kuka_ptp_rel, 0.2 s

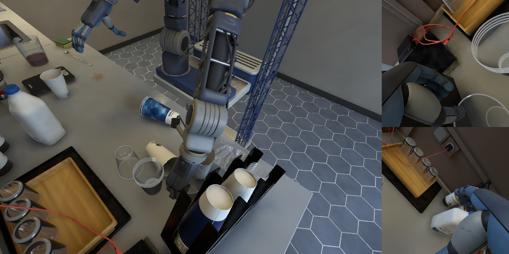R joints -11 -7 7 108 -14 45 25, 604 -21 367, 0 0 -100, 100 0 0, 81, tips 13 -31 89, 18 110 90, 3 111 91, -11 111 88. L joints 33 29 2 99 22 27 -41, 692 379 148, -15 -2 -99, -98 -13 15, 27, tips 13 -19 105, 18 -59 106, 3 -59 105, -10 -59 102. Torso joints 568. Camera 846 536 637, -50 -42 -75, -67 74 3

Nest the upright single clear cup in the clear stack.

L: PTP_REL {A1 0.90, A2 1.93, A3 1.27, A4 1.24, A5 0.92, A6 -3.12, A7 -1.53}
L: GRIP(26.3)
